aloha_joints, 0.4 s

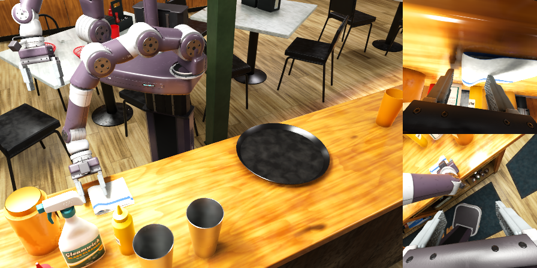R joints 22 -6 14 136 42 32 103, 340 -216 1263, 30 26 -92, 37 -92 -14, 94. L joints -40 75 14 70 106 -50 -33, 513 19 974, 51 53 -68, -69 72 5, 60. Torso joints 928. Camera 1067 582 1802, -74 -25 -62, -32 95 0
[-0.702, 1.303, 0.246, 1.217, 1.846, -0.865, -0.568, 0.64, 0.379, -0.112, 0.251, 2.367, 0.735, 0.561, 1.795, 1.00, 0.928]

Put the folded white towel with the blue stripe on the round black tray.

[-0.703, 1.312, 0.247, 1.210, 1.842, -0.863, -0.563, 0.64, 0.378, -0.111, 0.251, 2.366, 0.734, 0.561, 1.796, 1.00, 0.928]
